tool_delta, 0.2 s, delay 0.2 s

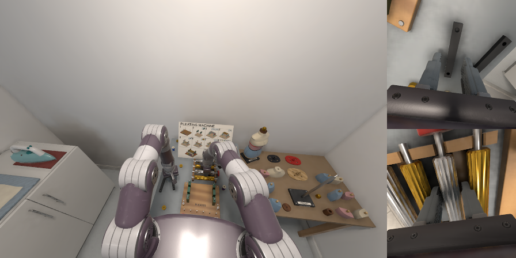R 94 892 465, 0 100 1, -9 1 -100, 36. L -146 867 405, 0 100 0, -97 0 -25, 36. Base. Camera 920, 0 69 72, 100 0 0

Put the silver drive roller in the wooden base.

R499500497500500500478 L500500500
